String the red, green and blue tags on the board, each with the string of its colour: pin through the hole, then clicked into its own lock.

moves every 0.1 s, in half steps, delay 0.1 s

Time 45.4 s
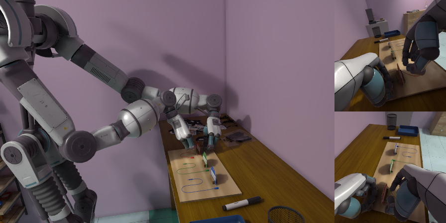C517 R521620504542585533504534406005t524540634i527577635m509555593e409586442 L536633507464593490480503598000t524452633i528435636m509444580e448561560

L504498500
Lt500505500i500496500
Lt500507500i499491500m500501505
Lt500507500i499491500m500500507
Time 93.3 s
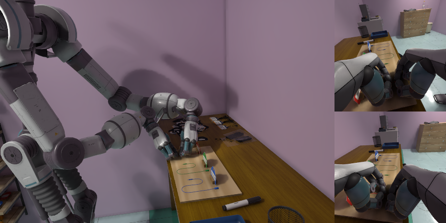C517 R500631499557582500495504400000t525546633i528567636m509555592e396591440 L505633499459591493480498598000t521450632i527434637m509445579e426575576

hold
Rm500500496
Rt500509496m500500496 L500504500t506481489i505521485
R500502500m500500496 L499504498t506485492i504518488
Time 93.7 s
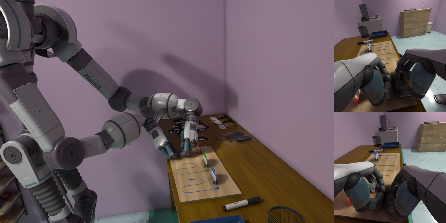C517 R500631499557582500495504400000t525546633i528567636m509555587e396591440 L505633499459591493480498598000t521450632i527434637m509445579e426575576

Rm500500496 L500502496t505487493i503515490m500499498
R497502499 L501502493t504491496i502512493
Rm500500496 L501502493t504493497i502510494
Lt503494497i501509494
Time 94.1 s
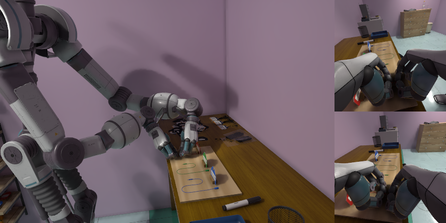C517 R500631499557582500495504400000t525546633i528567636m509555582e396591440 L505633498459591493479498598000t522450633i529435637m509444577e426575576

Rm500501497 Lt503496498i500507495m500500501
Lt503497498i500505496
Lt502497499m500501502
L500502500
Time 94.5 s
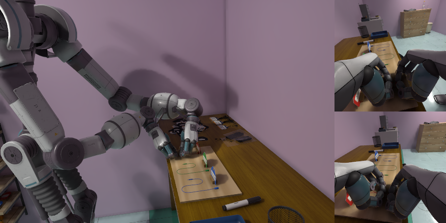C517 R500631499557582500495504400000t525546633i528567636m509556579e395591440 L505633497459591493480498598000t523451633i528435636m509444577e426575576

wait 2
L500504500
hold
Lt502496499i501506497m500500501
Lt502495498i501506496
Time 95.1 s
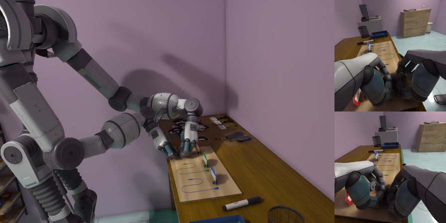C517 R499631499557582500495504400000t525546633i528567636m509556579e395591440 L505633497459591493480498598000t523451633i528435636m509445579e426575575

Lt502494498i501507496
Lt502493497i501508495m500500499
Rt500506497i501494496m500500502 Lt502496498i501505496m500500501
Rt499500498i499502498m500499507 Lt502502499i500497498m500501507
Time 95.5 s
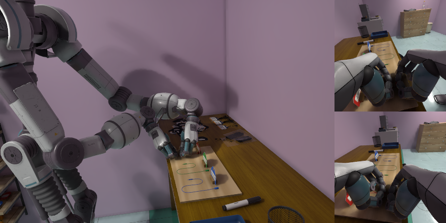C517 R499631499557582500495504400000t525546633i528567636m509556579e395591440 L505633497459591493480498598000t523451633i528435636m509445580e426575575

Rt499495500i498508500m500499513 Lt501507500i499490499m500501511
Rt499494500i498510500 L500502500t501509501i498489500m500499509
R500500500t499493501i498510501m500498505 Lt500509502m500500507
Rt499494501i499507501m500500502 Lt500507502m500500503
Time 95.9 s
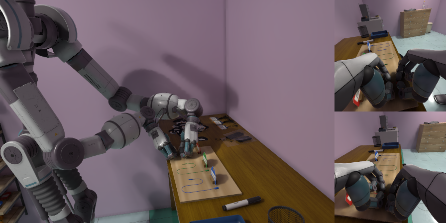C517 R499631499557582500495504400000t525545632i527570634m509554589e395591440 L505634497459591493480498598000t524454632i527429635m509446588e426575575

Ri499505501 Lt500505501m500500502
Lm500500501
hold
Rt500502500i500501500 Lt499501501
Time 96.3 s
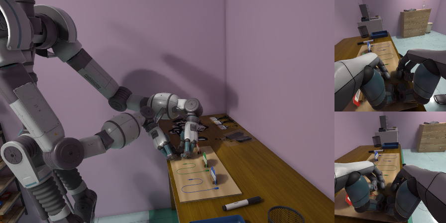C517 R499631499557582500495504400007t524538633i526578635m509554592e395591440 L505634497459591493480498598007t525462633i526424635m509445592e426575575

R500502500t501505499i501497499m500500498 L503500501
Rt501508498i501494498m500499496 L504500500t499500501
R497500499t501509497i501492497 L507502501
R497500499m500500496 L507502501t499499501
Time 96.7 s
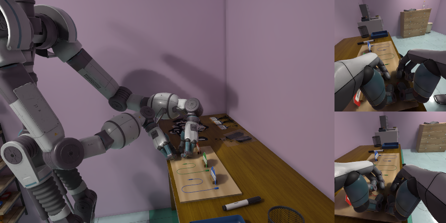C517 R499631499557582500495504400002t525542632i527576634m509554591e395591440 L506633497459591493480498598007t525462633i526423635m509446593e426575575

Rt499495502i499503502m500501504
Rm500500503 Lt498499501
Rm500500503 L502504499
Rt500497501m500500502
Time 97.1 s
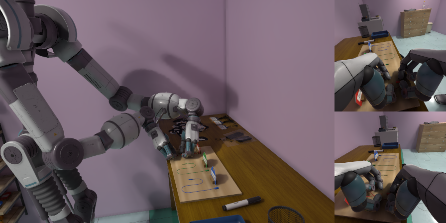C517 R499631499557582500495504400001t524543632i527575634m509554591e395592440 L507633498459591493480498598006t525461634i526423635m509446593e427574575

Lt498499500
hold
Rt500499500
R502498499 L501506502
